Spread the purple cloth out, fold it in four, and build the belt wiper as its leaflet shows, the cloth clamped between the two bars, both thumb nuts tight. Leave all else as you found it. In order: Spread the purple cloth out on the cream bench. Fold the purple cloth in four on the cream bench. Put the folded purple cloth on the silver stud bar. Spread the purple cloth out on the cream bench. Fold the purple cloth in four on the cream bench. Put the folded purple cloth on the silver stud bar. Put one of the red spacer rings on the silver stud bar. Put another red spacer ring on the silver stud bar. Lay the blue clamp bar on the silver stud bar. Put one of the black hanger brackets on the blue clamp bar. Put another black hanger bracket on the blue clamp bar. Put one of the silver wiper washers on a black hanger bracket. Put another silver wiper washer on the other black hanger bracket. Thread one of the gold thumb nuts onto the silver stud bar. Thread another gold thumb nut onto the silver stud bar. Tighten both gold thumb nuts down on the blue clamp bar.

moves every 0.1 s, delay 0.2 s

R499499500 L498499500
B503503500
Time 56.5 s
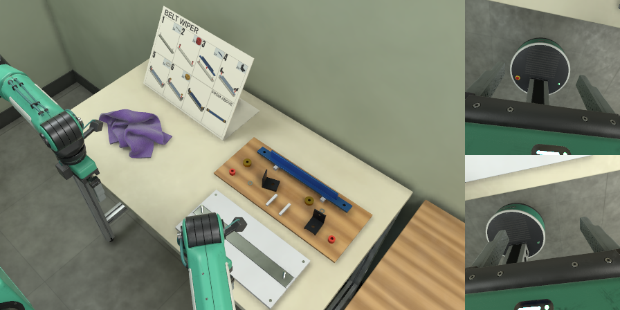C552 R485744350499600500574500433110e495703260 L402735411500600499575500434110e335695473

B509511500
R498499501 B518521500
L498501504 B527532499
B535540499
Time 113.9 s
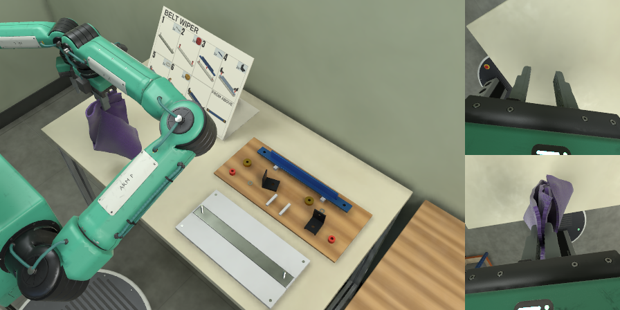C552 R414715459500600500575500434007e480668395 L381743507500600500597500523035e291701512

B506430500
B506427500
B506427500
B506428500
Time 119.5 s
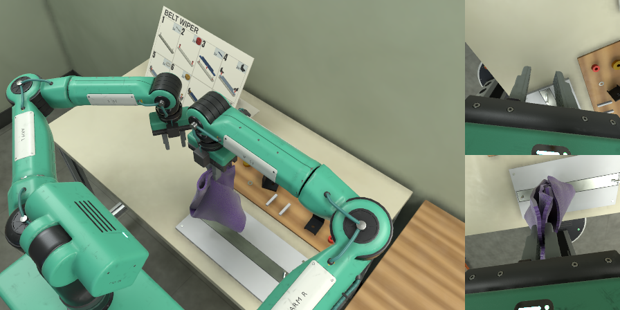C552 R488715404500600500575500434007e554668340 L455743452500600500597500523035e364701457

hold
hold
hold
hold
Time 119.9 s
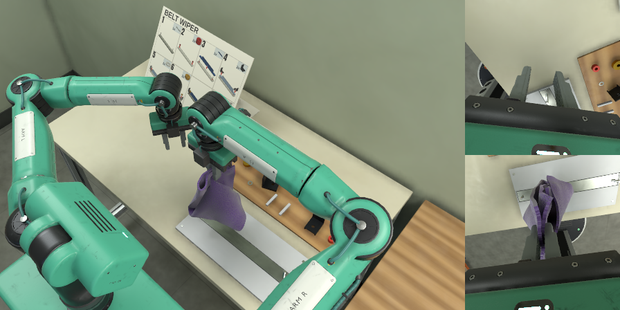C552 R488715404500600500575500434007e554668340 L455743452500600500597500523035e364701457

hold
hold
hold
hold
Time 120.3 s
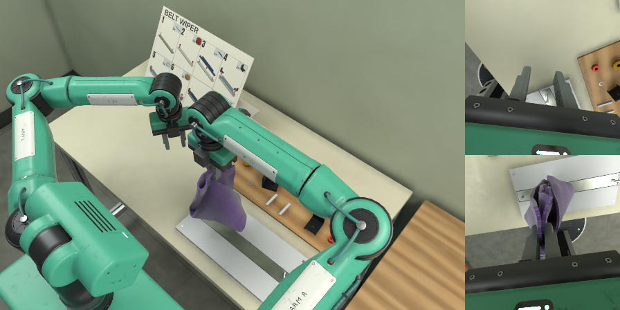C552 R488715404500600500575500434007e554668340 L455743452500600500597500523035e364701457

hold
hold
hold
hold
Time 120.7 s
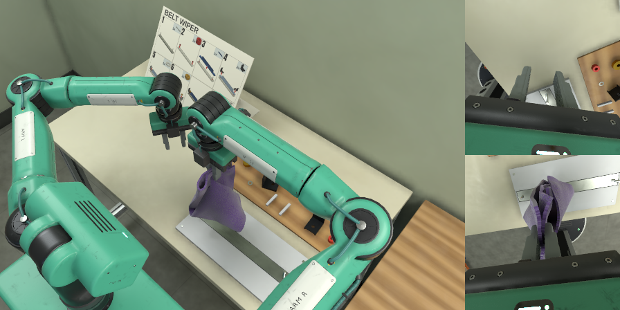C552 R488715404500600500575500434007e554668340 L455743452500600500597500523035e364701457

hold
hold
hold
hold
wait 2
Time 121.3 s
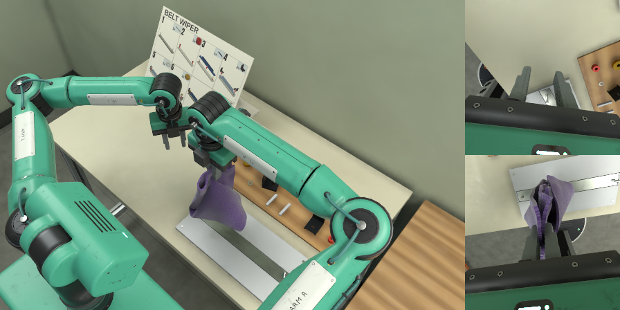C552 R488715404500600500575500434007e554668340 L455743452500600500597500523035e364701457

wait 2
R508500491500494500500
R517502483500488500500
R525504477500483500500
R529504474500480500500
R530504472500479500500
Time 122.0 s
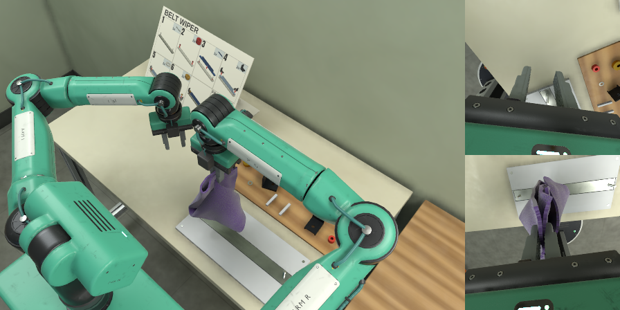C552 R493716400500600500582500443007e560671335 L455743452500600500597500523035e364701457

R530504472500479500500e524514470
R530504472500479500500e522513469
R529504473500479499500e521514469
R526504476500482499500e517514474
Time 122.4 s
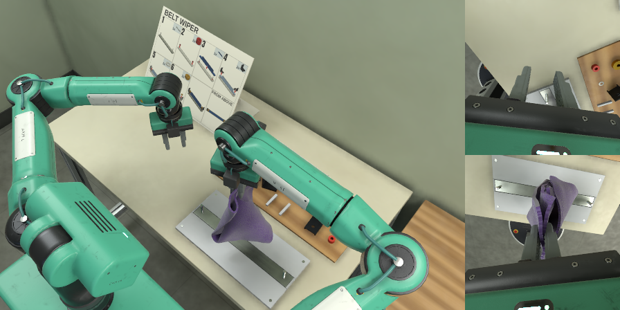C552 R505718389500600500595500469007e571676322 L455743451500600500597500523035e364701457

R521503481499485500500e513512478
R512501489499491500500
hold
hold
